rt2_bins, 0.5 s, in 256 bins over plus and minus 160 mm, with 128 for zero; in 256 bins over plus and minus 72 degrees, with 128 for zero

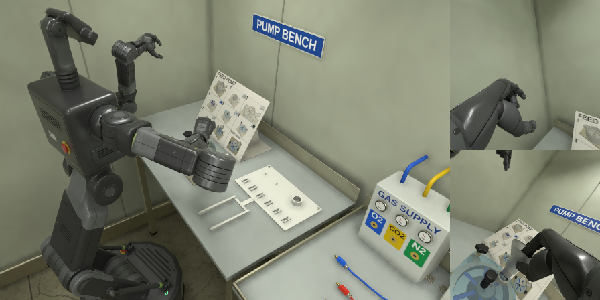R 396 -179 183, 57 38 -72, 61 39 69, 0, tips 17 30 124, 25 45 124, 6 44 124, -10 43 56, -22 42 51. L 468 159 429, 77 0 -64, -49 -64 -59, 34, tips 15 -13 124, 15 -81 126, 6 -43 74, -10 -41 66, -21 -39 60. Base. Camera -375 -1004 910, 60 55 -59, 68 -74 0

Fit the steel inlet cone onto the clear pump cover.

0 133 132 124 122 140 128 255 128 128 128 128 128 128 128 128 128 128 128 128 128 128 128 128 128 128 128 128 128 166 128 128 128 128 128 128 128 128 128 128 128 128 128 128 128 128 128 128
